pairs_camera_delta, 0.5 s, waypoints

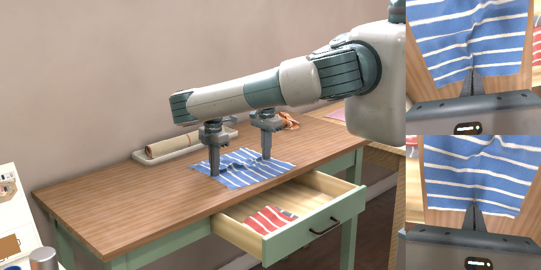R 253 82 1921, 4 94 34, -63 -24 74, 2. L 44 139 1792, 4 94 35, 56 26 -78, 3. Base. Camera 1622, -4 -94 -34

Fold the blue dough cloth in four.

R: position x=+8 y=-57 z=-34 rotation rx=-0.3 ry=-0.3 rz=-0.7 grip=-1 | L: position x=+2 y=-54 z=-45 rotation rx=-0.1 ry=-2.4 rz=-0.9 grip=+3 | base forward=+0 left=+0 turn_left=+0.0
